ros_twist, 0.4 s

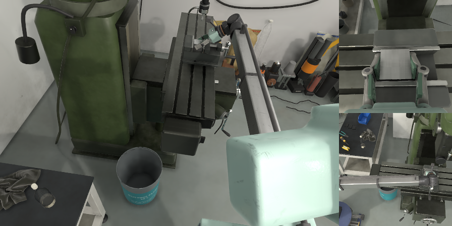R 1055 283 1097, -1 77 -64, 100 1 0, 49. Base. Camera -84 352 1778, 66 2 -75, 12 -99 8

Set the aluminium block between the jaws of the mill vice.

twist: {linear: {x: -0.002, y: 0.000, z: -0.002}, angular: {x: 0.00, y: 0.00, z: 0.00}}
gripper: {position: 0.062}
cmd_vel: {linear: {x: 0.000, y: 0.000}, angular: {z: 0.000}}
